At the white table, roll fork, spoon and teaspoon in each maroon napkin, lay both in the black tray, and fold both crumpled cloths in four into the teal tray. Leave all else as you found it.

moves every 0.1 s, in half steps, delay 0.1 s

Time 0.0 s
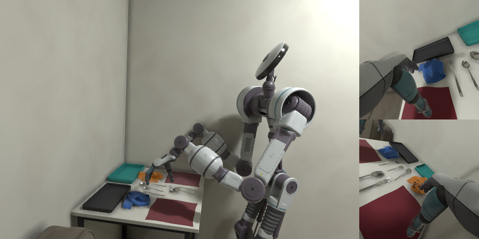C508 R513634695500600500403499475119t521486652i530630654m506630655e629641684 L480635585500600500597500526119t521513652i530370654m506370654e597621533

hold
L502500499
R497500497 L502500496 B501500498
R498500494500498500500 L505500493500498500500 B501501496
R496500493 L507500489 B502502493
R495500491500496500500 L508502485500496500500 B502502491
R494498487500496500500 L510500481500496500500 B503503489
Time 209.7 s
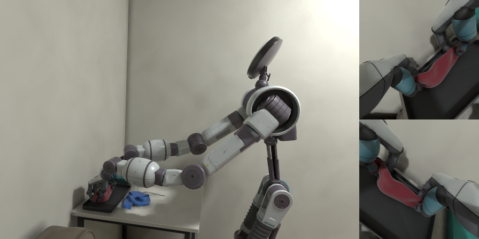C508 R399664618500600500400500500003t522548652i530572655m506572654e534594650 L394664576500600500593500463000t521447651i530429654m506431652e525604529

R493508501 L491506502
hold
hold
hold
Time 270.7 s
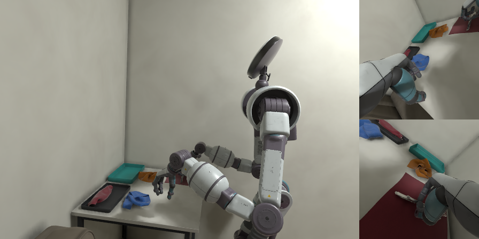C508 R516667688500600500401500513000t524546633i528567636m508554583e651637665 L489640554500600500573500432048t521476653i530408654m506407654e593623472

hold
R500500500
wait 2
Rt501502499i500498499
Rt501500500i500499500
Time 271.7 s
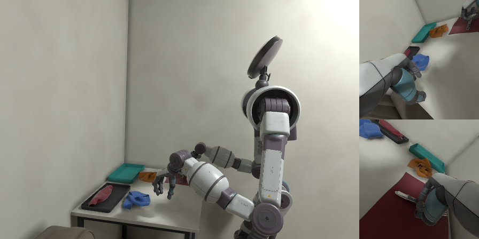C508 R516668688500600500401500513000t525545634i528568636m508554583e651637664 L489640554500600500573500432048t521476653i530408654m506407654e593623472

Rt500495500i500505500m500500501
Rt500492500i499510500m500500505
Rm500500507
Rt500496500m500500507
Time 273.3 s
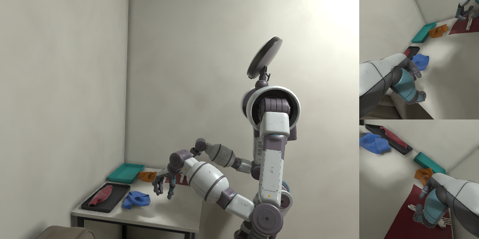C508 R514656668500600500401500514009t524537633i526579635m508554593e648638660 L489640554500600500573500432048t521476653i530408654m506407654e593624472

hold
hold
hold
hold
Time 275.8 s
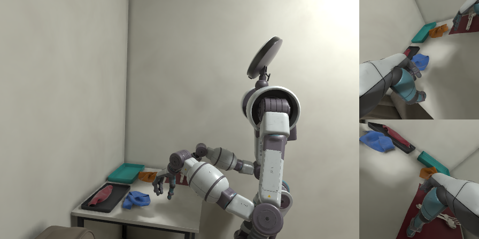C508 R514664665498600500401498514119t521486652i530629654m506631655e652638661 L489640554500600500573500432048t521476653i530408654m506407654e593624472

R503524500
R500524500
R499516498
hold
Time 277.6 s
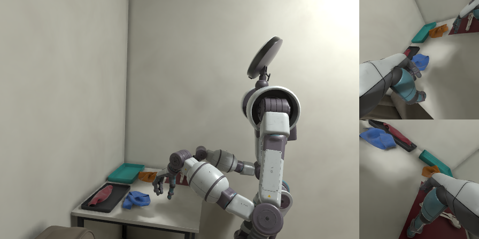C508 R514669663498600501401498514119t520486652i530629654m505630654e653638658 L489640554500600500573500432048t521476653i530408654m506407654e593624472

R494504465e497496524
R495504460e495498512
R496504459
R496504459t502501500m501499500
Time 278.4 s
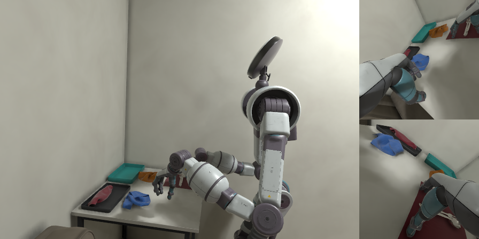C508 R512669651498600501401498514119t522486651i530629654m506630654e651638660 L489640554500600500573500432048t521476653i530408654m506407654e593624472

R502504499t500498499
Rt499496498
Rt499497500
R500504497t499500501
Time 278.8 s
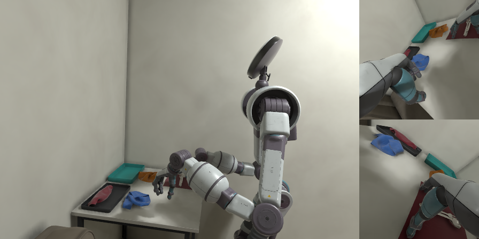C508 R512669651497600501401497515119t522484650i530629654m506630654e652638659 L489640554500600500573500432048t521476653i530408654m506407654e593624472

R498504486t500502502m500500501 L498500494500502500500
R497504471t500503501 L497502487
R495504457e487502500 L495504478502504499500m500501500
R493504448t501503501e485500516 L494504474502504499500
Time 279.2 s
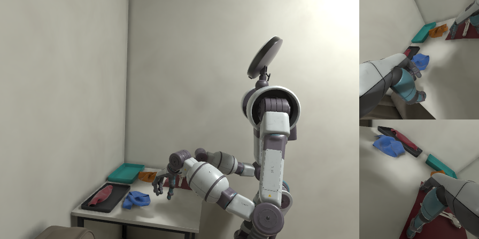C508 R512669646497600500401497515119t521485651i530629654m506631655e650638658 L489640552500600500572500431048t521476653i530408654m506408654e594622470

R493504446m501499500e482502507 L491502474500504500500
R492504444m501498500e480504498 L491504474500504500500t500499500i499501500
R493504443e481504493 L492504472500506500500
R493504443e479504497 L492502472i500501500m500501500
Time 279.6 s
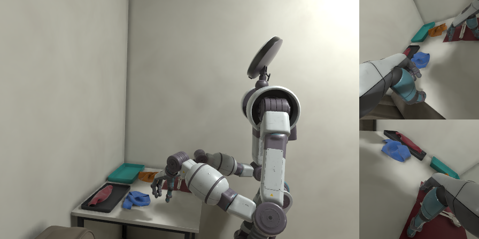C508 R510669635498600501401498515119t521487652i530629654m506630655e647639658 L487641546500600500570500428047t521476653i530408654m506408654e594620466

R493504443t502501500e479504491 L494502474500504500500t501497500i500501500
R493504446e477504498 L494504474500504500500t500499500
R493504443e474502506 L491502474500506500500
R492504444t501500500e474502501 L492504472
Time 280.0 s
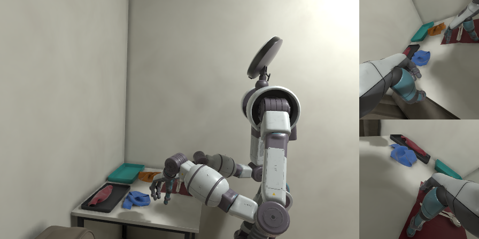C508 R509669623498600501401498515119t522487651i530629654m506630654e642640658 L486642541500600500567500426045t521474653i530409654m506409654e594617463

R492504444t501498499e472502501 L491504474500504500500
R493504443t500496498e468502506 L492504472500504500500
R495504444t500495498e470502499 L492504472500504500500
R495502444t500498500m500499500e467502499 L494502474500504500500i500501500m500501500
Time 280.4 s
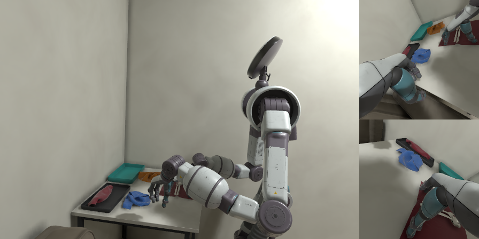C508 R507669612498600501401497515119t522483650i530629654m506631654e636640658 L484642535500600500565500424045t521474653i530409654m506409654e594615459

R493502443t500502502m500499500e460500505 L494504474500504500500t500497500i500502500
R492502444e455500509 L494506474500506500500t500499500i500501500
R492502444t500503501e462500496 L491504474t501500500
R492502444e462500493 L494504474500504500500t500501500m500501500
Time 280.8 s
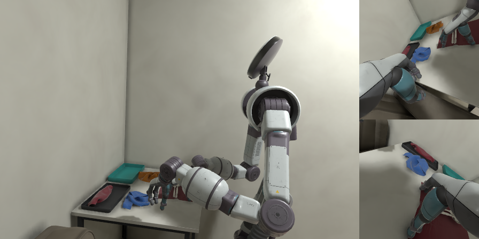C508 R506669600498600501401498514119t521484651i530629654m506630654e628640658 L482643530500600500562500422042t521473653i530411654m506410654e594612457

R493502443t501503501e456498501 L494504474499504498500
R493502446e450498509 L494504474499504498500
R493502446m500501501e450496509 L492502472500504500500
R493502446e450494503 L492502472500506500500t500499500i500501500
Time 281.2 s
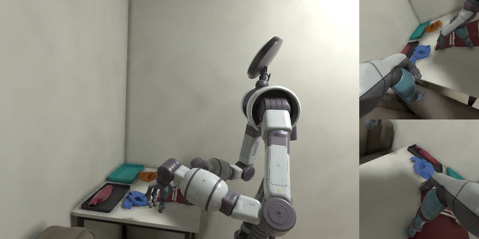C508 R504669589498600501401498514119t520486652i530629654m505630654e618640658 L481644524500600500560500420043t522474653i530411654m506411654e594610454

R493502446e461498486 L492502472t500497500i500502500
R493502446t502501500m501499500e476502468 L494504474500504500500t500499500i500501500
R493502446e482504457 L494506474500504500500
R493502443e484502456 L492502472500506500500m500501500
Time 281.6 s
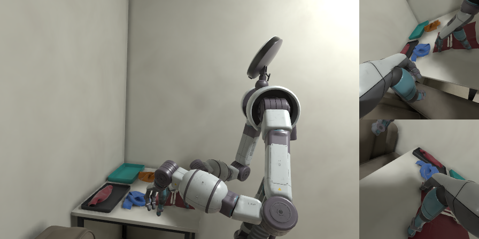C508 R503669578498600501401498514119t522487652i530629654m506631655e612640653 L480644519500600500557500418041t522472653i530412654m506411654e594608452

R492502444e484502456 L492504472
R492502447t501500500e484502456 L492502472500504500500
R493502448t500498499e485500460 L492504475500504500500
R495502451t500496498m500499500 L493502477500504500500m500499500
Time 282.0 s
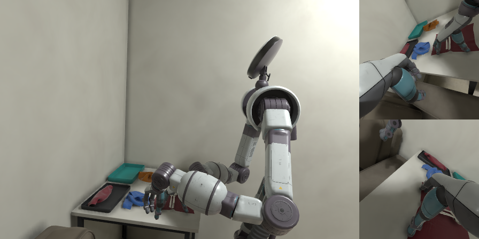C508 R502669567498600501401498515119t522486651i530629654m506631655e608640644 L478645513500600500554500416041t522472653i530412654m506412654e594606450

R495502460t500496498 L494502481t500496500i500502500m500501500
R497502471t499500501 L497504487500502500500t500499500i500501500
R498502486t500502502m501499500 L498502494t500497500i500502500m500501500
Rt500503502 Lt500501500i500499500
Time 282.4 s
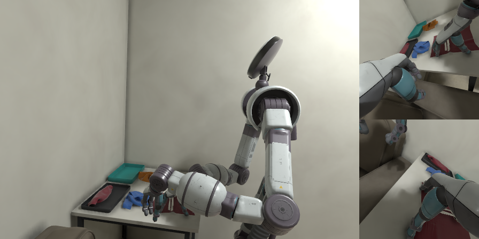C508 R501669560498600501401498515119t522485652i530629654m506630654e606640639 L478645510500600500553500415037t522470653i530413654m506413654e593605449

L500500500
hold
R500498500i500499500
R498486501t500502501m500497500 L500502506500504500500
R498470504i500498500 L498504513500508500500
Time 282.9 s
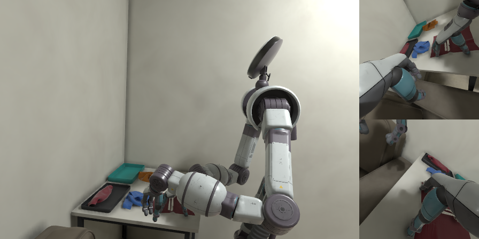C508 R501669560498600501401498514119t522486652i530626655m506630654e606640639 L478645510500600500553500415039t522471653i530412654m506413654e593605449

R497456508t500501500i500503499m500499500 L496504520500510500500
R498456513500498500500t500505501i500501499m500498500 L497506524500512500500
R496466517500492500500t499503501i500505499e484498521 L496506527500514500500
R496482520500484500500t499506501i500501499m500494500e483496538 L498508528500514500500
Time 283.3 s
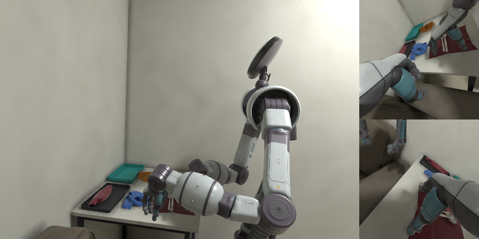C508 R500660562498600500401498513114t522490653i529622656m506627654e604639640 L477646514500600500546500411039t522471653i530412654m506413654e589606450

R495490522502478499500t500505500m500494500 L496508527500512500500
R495490525500478497500t500505500i501499499m500494500 L495506528500512500500
R494490526499478498500t500504499i501498498m500495500 L498506528500514500500
R495492528499476498500t500502500i500506498m500498500 L499508530502514499500
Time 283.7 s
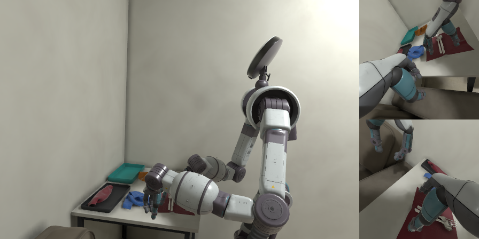C508 R499658567499600501400499499102t521496653i530618657m506621654e601638649 L476647520500600500537500407039t522471653i530412654m506413654e585607453

R495494531500476500500t500504501i500504499m500498501 L498508528502514499500
R493494532500478500500t500503500i500506498m500497500 L498508528500514500500
R492494533499478498500t500505500i500498499m500495500 L498506528500514500500
R492494533499478498500t500503500i500494499 L499508530500512500500
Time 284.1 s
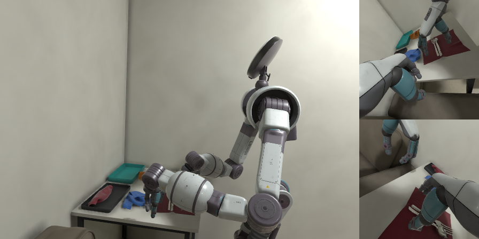C508 R498656574499600500402499480098t521501653i530622655m506616654e599636660 L476649527500600500526500403039t522471653i530412654m506413654e580608456

R493498535499476498500t500504500i500491500m500495500 L499508530500512500500
R493498535499476498500t500504500i500490500m500495500 L501510528500510500500
R491498536499478498500i500495500m500495500 L499506530500510500500
R490498535500478497500t500504500i500495500m500495500 L500508531502508499500
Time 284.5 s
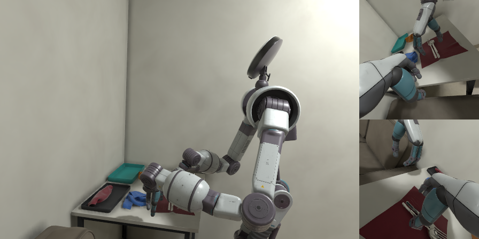C508 R496655580499600500406499465086t522505653i530612655m506611654e597632672 L475651532500600500519500402039t522471653i530412654m506413654e577609459

R490498535500478500500t500504500i500495500m500495500 L500508531502508499500
R489500533499476498500t500504500m500495500 L499510530503508500500
R490502532499476498500t500504500i500495500m500495500 L500510531501508502500
R491500529499476498500t500504500i500495500 L501508528500506500500
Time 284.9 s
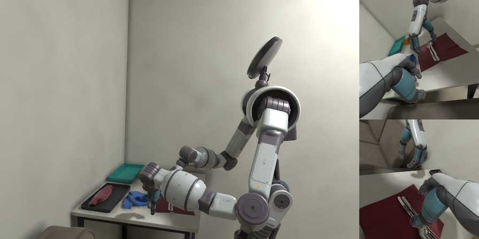C508 R494655587500600500413500450076t522509653i530607655m506605654e593628682 L475652539500600501513501401039t522471653i530412654m506413654e574611462

R496500520500484500500t500504500i500495500 L500504518500504500500
Rt500501500i500499500
Rt500504500i500498500m500498500
Rt500501500i500499500m500499500 L502500499
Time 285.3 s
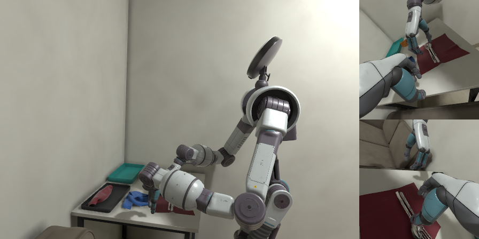C508 R493655591499600500418500442070t522513653i530603655m506603654e592625686 L475653542500600501511501401039t522471653i530412654m506413654e573612464

Rt500503500i500497500
Rt499500500i501500500
Rt500499500e503506492
R499500498t500499500i500501500e521522466
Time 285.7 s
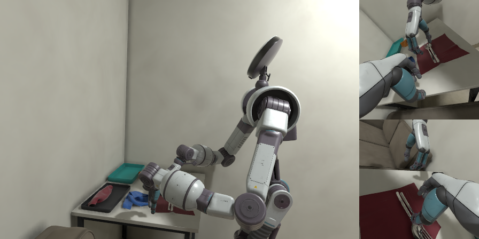C508 R493655590499600500418500442066t521515653i530601655m506602654e592626686 L475653542500600501511501401039t522471653i530412654m506413654e573612464

Re536534443
R499500498500500500500e541538431 Le501504507
Re540536427
Re540534424
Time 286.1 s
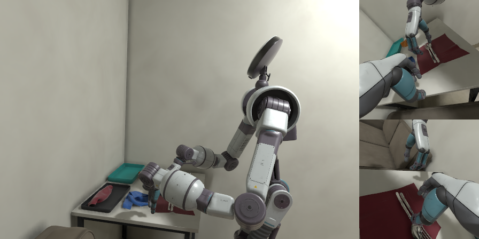C508 R493655590500600499418499442067t521514653i530602655m506602654e600633673 L475653542500600502511502401039t522471653i530412654m506413654e573612464

R500498500e538530421
Re537526416
Re530520424
R500500500
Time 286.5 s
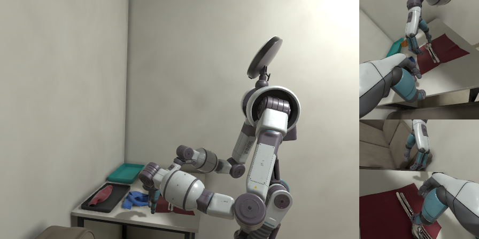C508 R493655590500600499418499442067t521514653i530602655m506602654e608639657 L475653542500600501511501401039t522471653i530412654m506413654e573612464

Re504504483
hold
hold
hold
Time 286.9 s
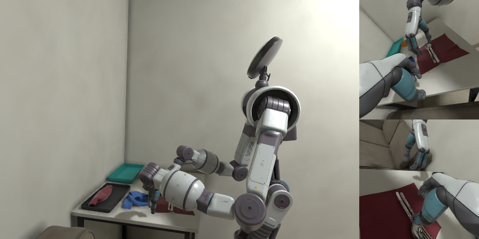C508 R493655590500600500418500442067t521514653i530602655m506602654e609639654 L476653542500600501511501401039t522471653i530412654m506413654e573612464

R496500511500486500500t500502500i500498500m499498500e479488547 L500504513500504500500
R491502523500474500500t500503500m500499500e460474586 L501510526502506499500
R486504536500468500500t500505500i500497500m500498500e456470590 L499510535502508499500
R486508536497468500500t500502500m500498500 L500510537500508500500t500501500m500499500
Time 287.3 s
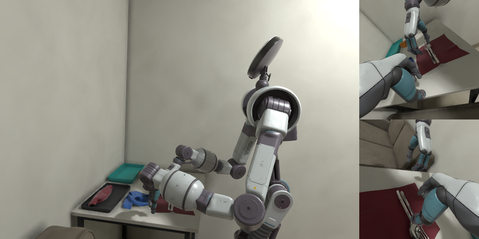C508 R492655593499600501426500433064t521516653i530600655m506601654e602635667 L476654545500600502508502400039t522471653i530412654m506413654e571613467

R486508533497466500500t500504500i500495500m500495500 L503512534501508502500
R485506531499466498500i500498500m500499500 L503510531503508500500
R483506530499468498500t500501500m500499500 L502510530503508500500
R483510533499468498500t500502500i500497500m500497500 L500512534502508499500
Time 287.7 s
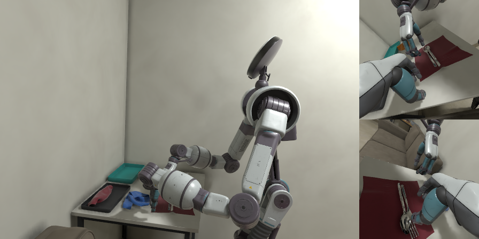C508 R489656600499600500444499417057t522519653i530597655m506598654e596630677 L476656552500600503502503400040t521472653i530412654m506412654e569615471

R483510533497468500500t500504500i500495500m500495500 L501510536501508502500
R483510533497468500500m500495500 L503508537501508502500
R485510529500470500500t500504500i500495500m500495500 L504510533500506500500
R485508526500472500500t500504500i500495500m500495500 L502510530502506499500
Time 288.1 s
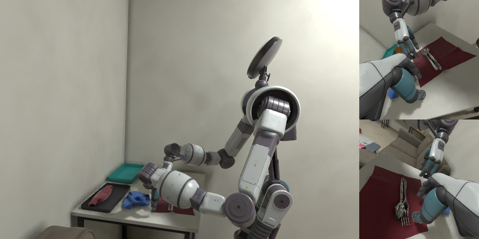C508 R486658606499600498464498407049t522523653i530592655m506593654e589625683 L476658560500600504496504400040t521472653i530412654m506412654e566617476

R487508522499478498500t500504500 L502510524502506499500
R487506516499484498500t500501500i500499500m500499500 L501506517
R494504508500492500500t500505499i500497499m500499499 L499500508501502502500
Rt499500500i501500500m499500500 L500500503
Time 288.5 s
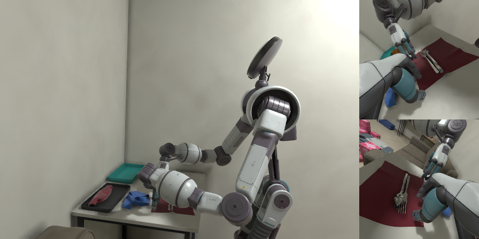C508 R483660610500600498478498402042t522526653i530588655m506589654e585623685 L476660564501600504493504400040t521472653i530412654m506412654e565618478

Rt500503500i500498500m500499500
Rt500503499i500498500m500499500
Rt500501500i500501500
Rt500499500
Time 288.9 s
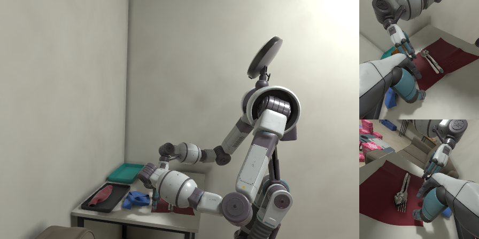C508 R483660610499600498478498402036t522530653i530586654m506588654e585623685 L477660565500600505493505400040t521472653i530412654m506412654e565618478

R497504503500496500500 L500502506
R487510506500490500500 L498508513500496500500
R479514510500486500500 L496512520
R477514509500486500500 L494514521500496500500
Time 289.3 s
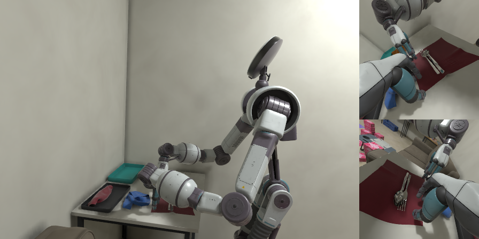C508 R481661611499600498483498401039t522528653i530588654m506588654e582622685 L476661566500600505494505400040t521472653i530412654m506412654e565619480

R477516509500486500500 L493512522500496500500
R478514508500486500500 L495514522500494500500
R485512507500488500500 L497510518
R491504505
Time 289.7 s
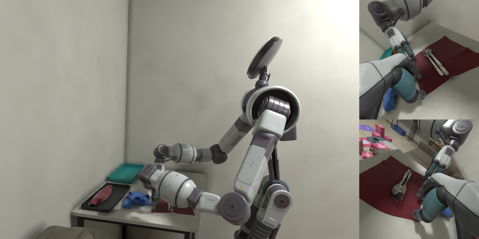C508 R477664613500600498493498400039t522528653i530588654m506588654e576619684 L475664571501600505498505400040t521472653i530412654m506412654e564620483

hold
R500500500
hold
hold
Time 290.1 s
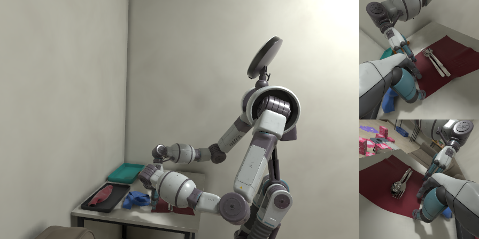C508 R476665613500600498495498400039t522528653i530588654m506588654e576619684 L475664571500600505498505400040t521472653i530412654m506412654e564620483

R500506500 L500506500
R500512500 L500512500
R500520500 L500520500
R500522500 L500524500
